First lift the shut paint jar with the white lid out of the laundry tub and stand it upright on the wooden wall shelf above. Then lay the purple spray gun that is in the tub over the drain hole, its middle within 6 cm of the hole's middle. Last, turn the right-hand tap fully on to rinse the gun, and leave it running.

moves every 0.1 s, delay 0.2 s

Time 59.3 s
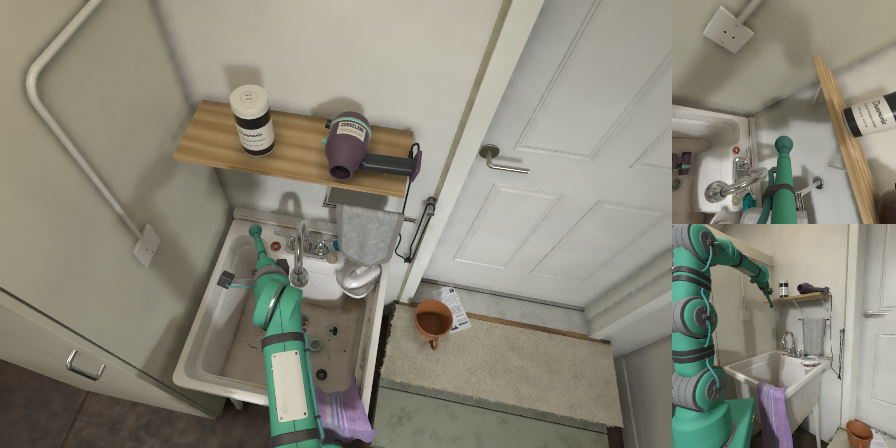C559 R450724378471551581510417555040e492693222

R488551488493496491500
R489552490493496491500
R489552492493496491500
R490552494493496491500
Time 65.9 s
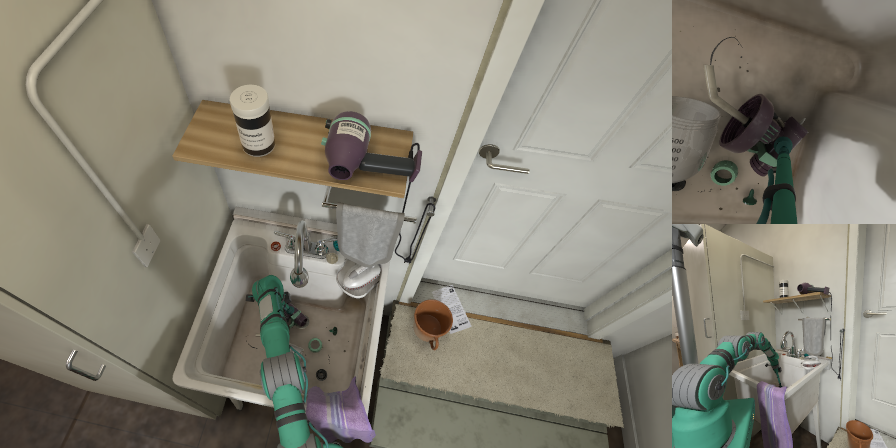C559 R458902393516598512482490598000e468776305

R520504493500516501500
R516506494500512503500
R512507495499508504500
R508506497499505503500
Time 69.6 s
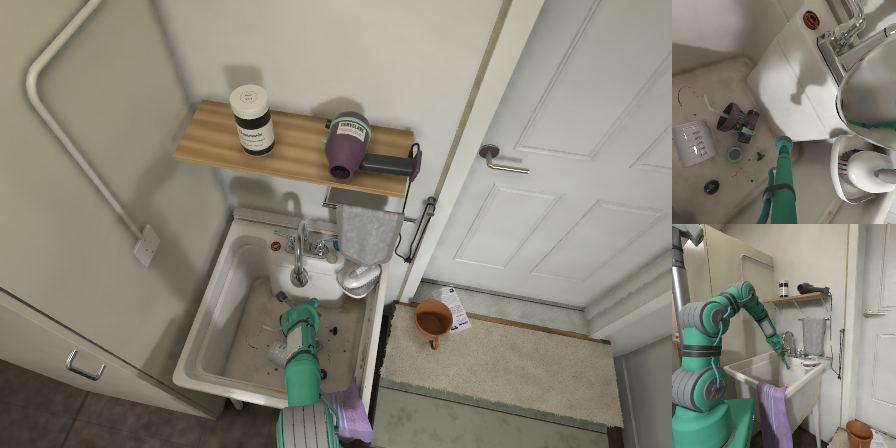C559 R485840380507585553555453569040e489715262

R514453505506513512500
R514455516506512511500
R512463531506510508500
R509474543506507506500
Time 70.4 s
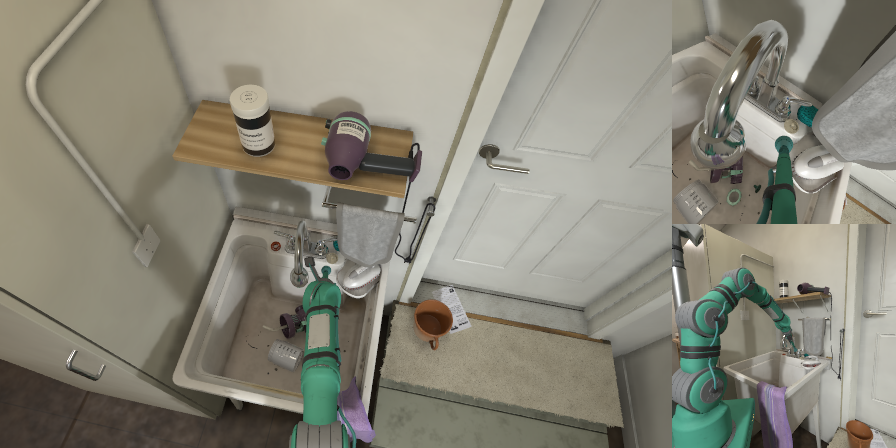C559 R494810397502577564583463542040e493711261

R502496539505500499500
R502497531504501500500
R502497522
R501498513502500500500
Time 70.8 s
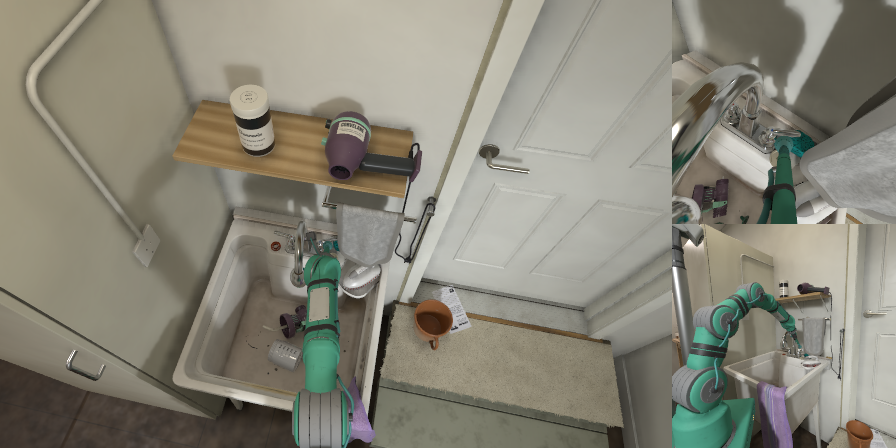C559 R495808418503573568583460539040e493720275

R501498506
hold
hold
hold
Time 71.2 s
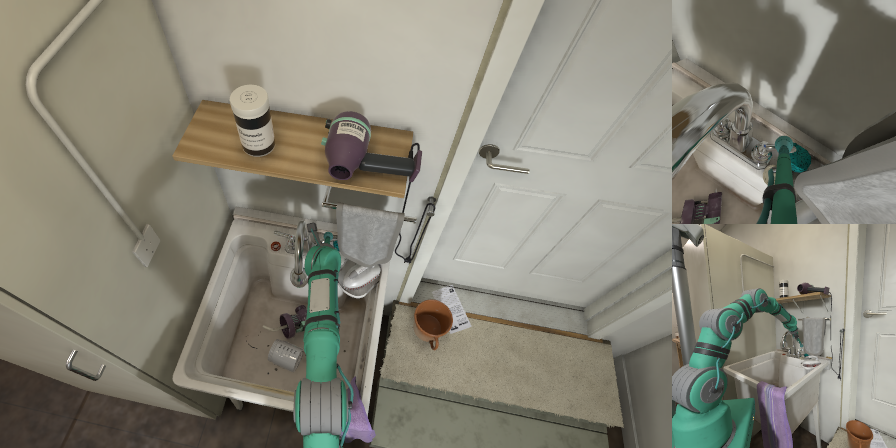C559 R495808425504572569584460537040e493724280

R500501502
R500504505
R500509510501500500500
R501514515
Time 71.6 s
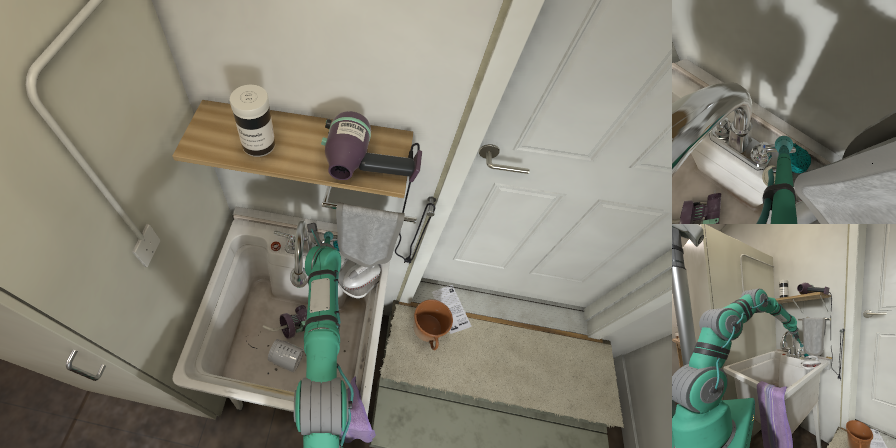C559 R495808426504572570584460537040e493725280

R501518519
R501518519
R503515512
R506511502
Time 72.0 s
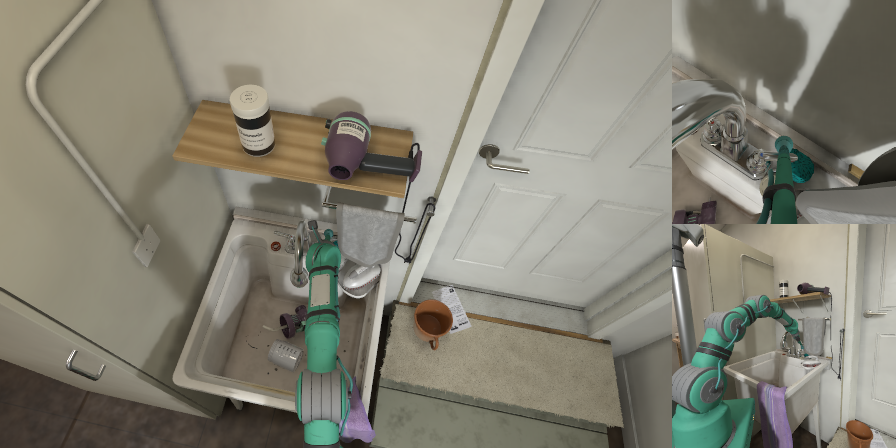C559 R495815432504571570584460537040e493732287

R509506492
R509501485501500500500
R508499481
R505500479
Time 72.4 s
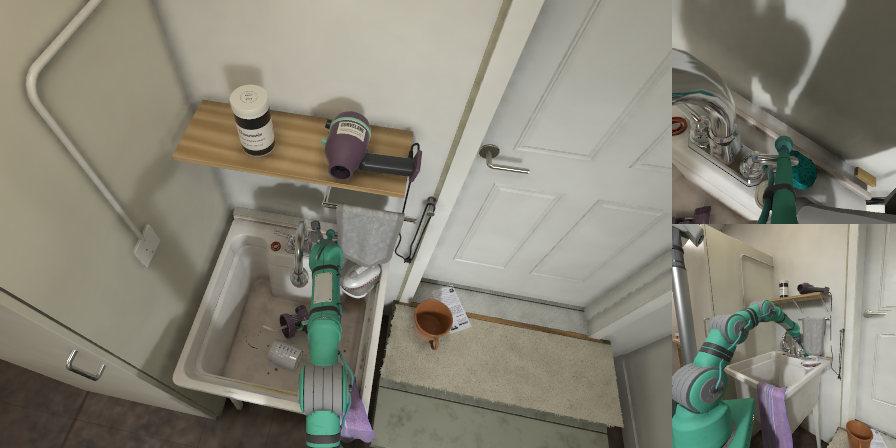C559 R498820434504571570584459537040e495734288

R501501479
R498500480
R494500481
R491500482
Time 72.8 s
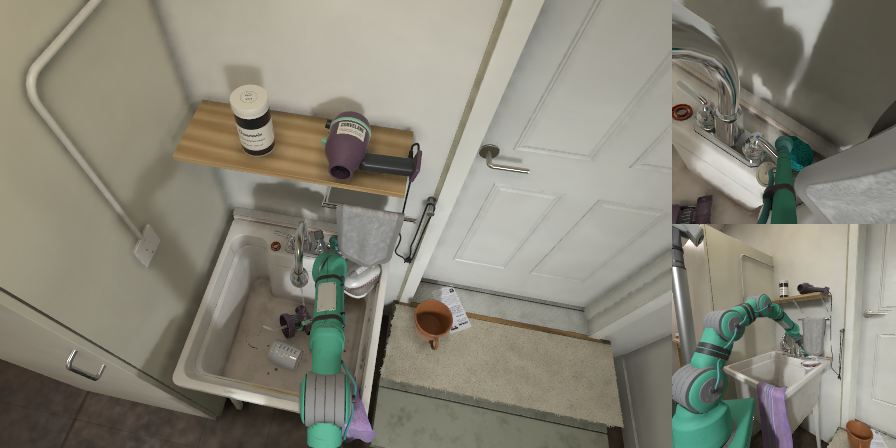C559 R499820425504571571584459537040e495728282

R490500485
R491499489
R493498493
R495499496
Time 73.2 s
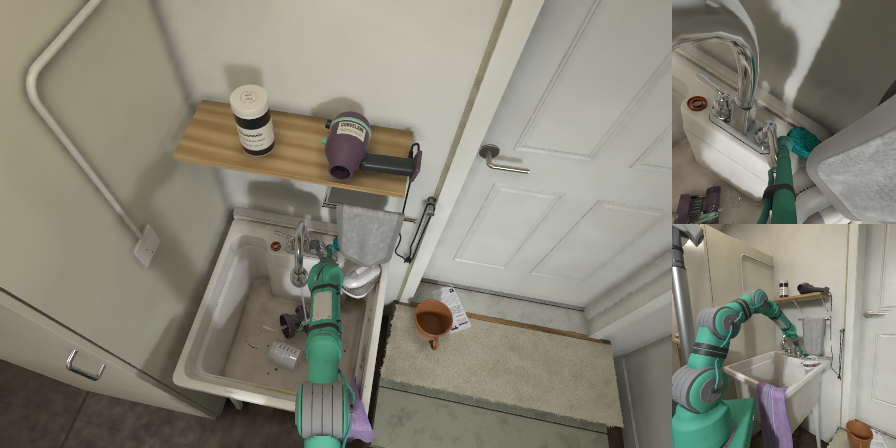C559 R496821419504571571584459537040e494725278

R497499497
hold
hold
hold
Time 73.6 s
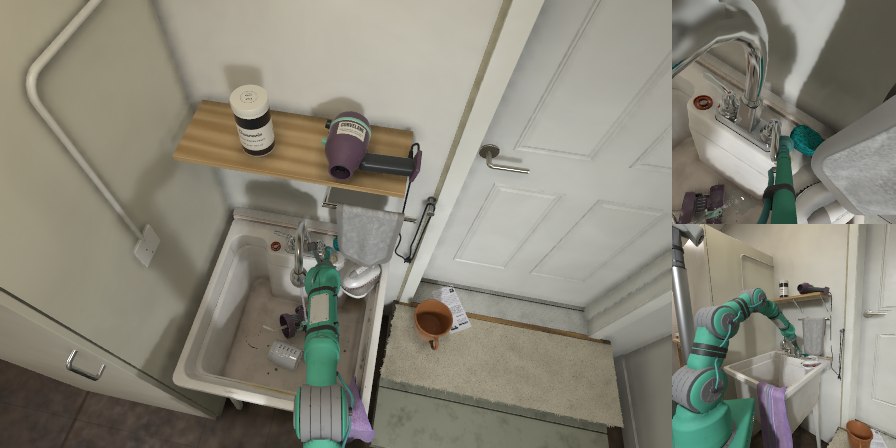C559 R495820418503571571584459537040e493724277

hold
hold
hold
hold
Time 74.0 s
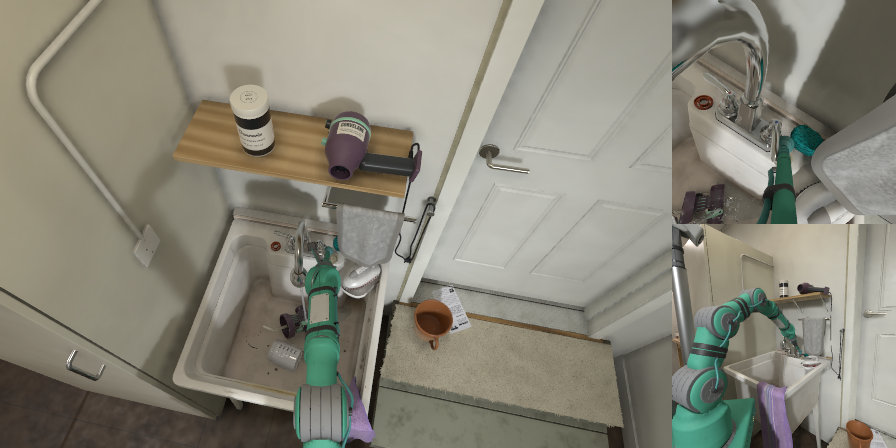C559 R495820418503571570584459537040e493724277

hold
R500498497
R503495496
R503487492
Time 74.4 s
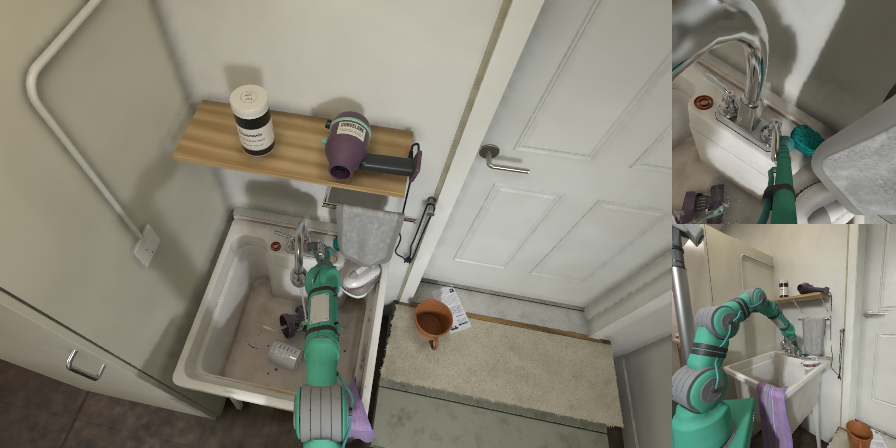C559 R495820418503571570584459537040e493724277

R502477488
R501470481
R499466474
R500465467
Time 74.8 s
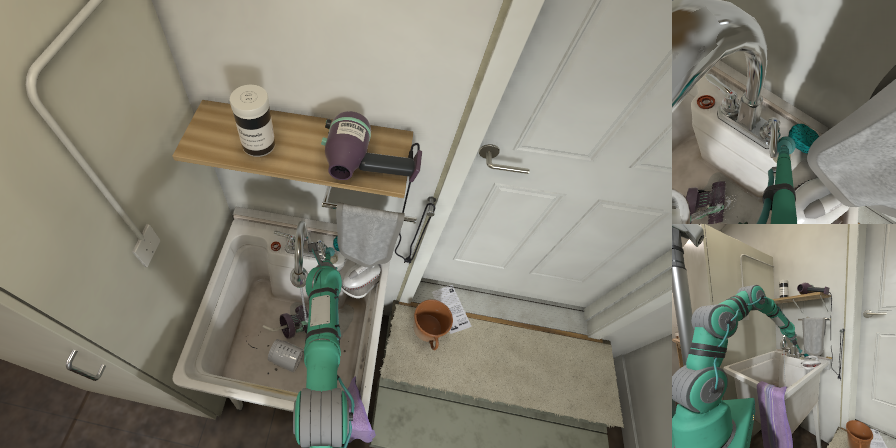C559 R496815414504571571584459537040e494719271

R501467463
R501469463
R501473466
R501478472
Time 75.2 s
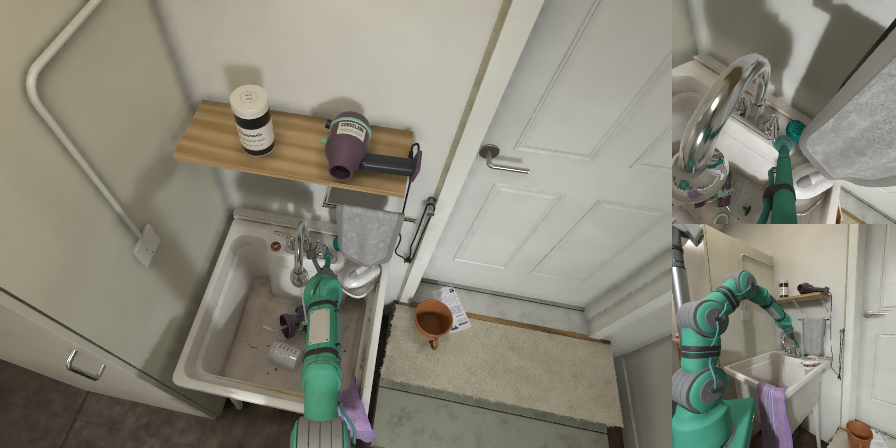C559 R496800399504570571584459536040e494708254

R501482479
R501488486
R501493491
R501496495
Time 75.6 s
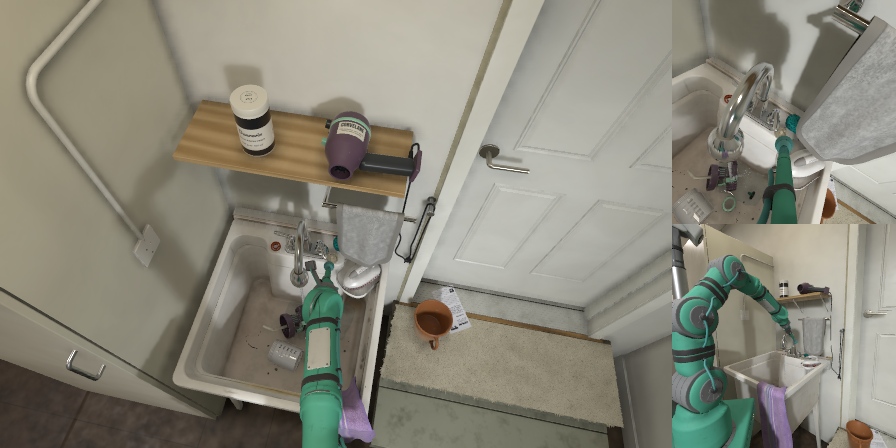C559 R496792389504570571583459537040e494704245

hold
hold
hold
hold
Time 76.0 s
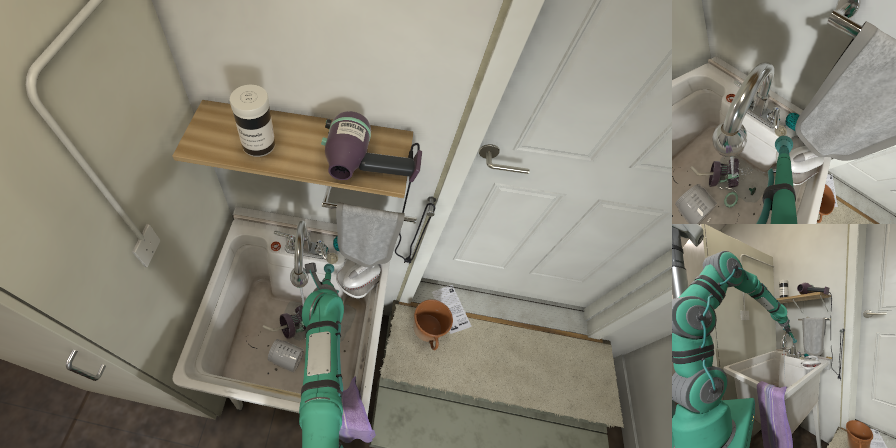C559 R496790387504571571584459537040e494703242

hold
hold
hold
hold
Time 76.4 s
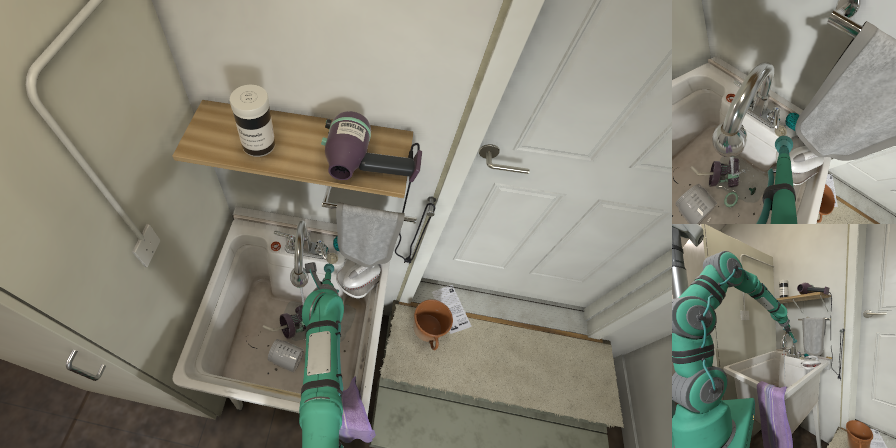C559 R496790387504571570584459537040e494703242

hold
hold
hold
hold
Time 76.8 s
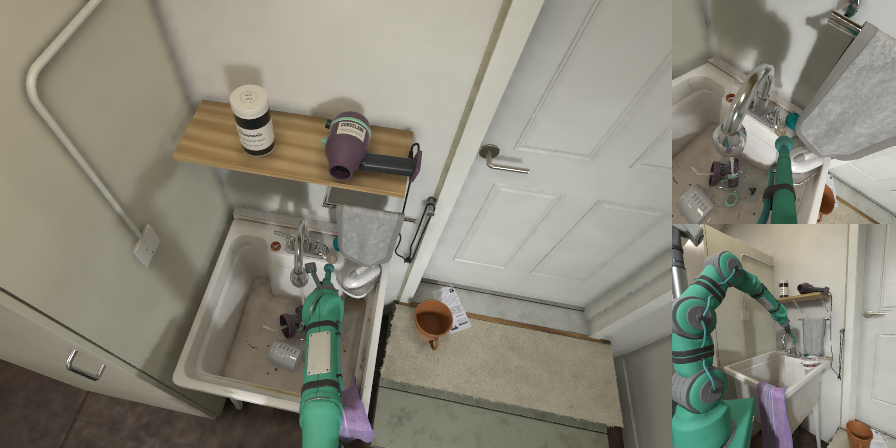C559 R496790387504571570584459537040e494703242

hold
hold
hold
hold
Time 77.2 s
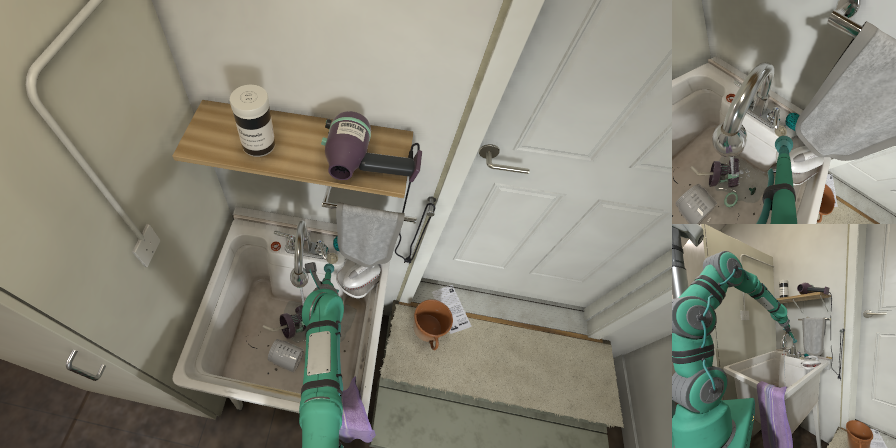C559 R496790387504571570584459537040e494703242

hold
hold
hold
hold
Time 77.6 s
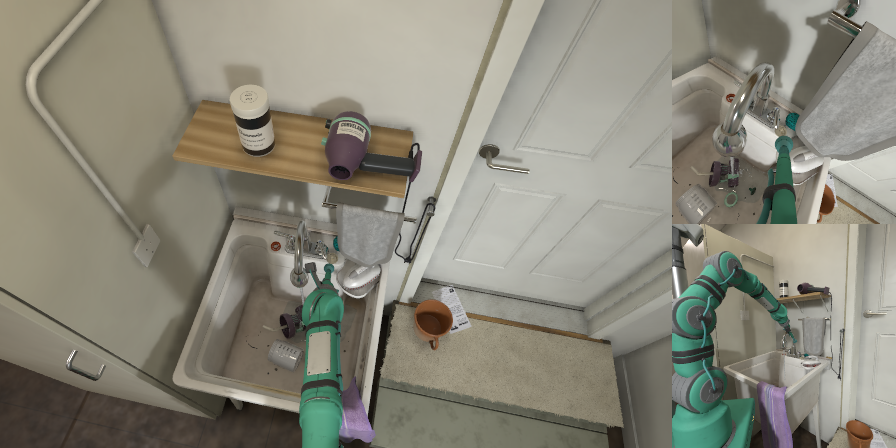C559 R496790387504571571584459537040e494703242

hold
hold
hold
hold
